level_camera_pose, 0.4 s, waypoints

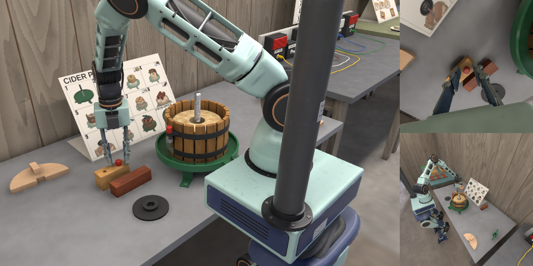R -249 595 895, 0 100 0, 97 0 26, 37. Base. Camera 671, 0 49 87, 100 -1 0
R438649474500600500597500526037 B500500500

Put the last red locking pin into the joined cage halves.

R438649474500600500597500526000
